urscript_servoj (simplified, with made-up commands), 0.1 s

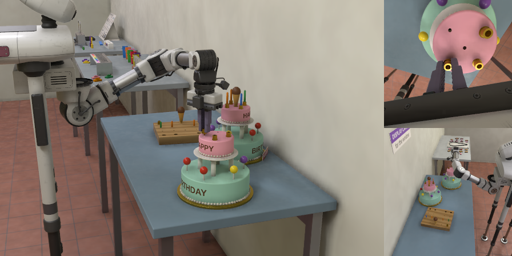R joints -10 114 81 92 65 98 60, 626 -328 227, 0 0 -100, 56 -83 0, 13. Torso joints 552. Base. Camera 147 -1759 709, 28 91 -30, 96 -29 0
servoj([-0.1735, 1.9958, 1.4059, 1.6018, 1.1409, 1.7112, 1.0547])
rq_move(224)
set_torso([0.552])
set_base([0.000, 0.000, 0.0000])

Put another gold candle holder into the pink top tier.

servoj([-0.1775, 1.9788, 1.4200, 1.6220, 1.1544, 1.6914, 1.0483])
rq_move(236)
set_base([0.000, 0.000, -0.0002])
